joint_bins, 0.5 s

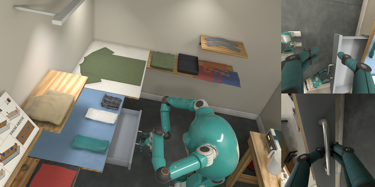R joints 81 46 -104 118 -17 -92 -60, 508 -122 724, 92 1 -40, -40 0 -92, 0, tips 0 -6 143, 12 -2 144, -12 -1 143. L joints 98 66 -62 127 -98 92 82, 447 143 903, 21 0 -98, 98 -1 21, 50, tips 0 34 145, 12 -33 147, -12 -33 147. Torso joints 403. Base. Camera 514 1233 2351, 3 -77 -64, -98 -15 13

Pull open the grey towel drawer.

127 129 128 136 130 124 126 0 128 128 128 128 128 128 128 128 128 128 128 128 128 128 128 128 101 128 128 128 128 128 128 128 128 128 128 128 128 128
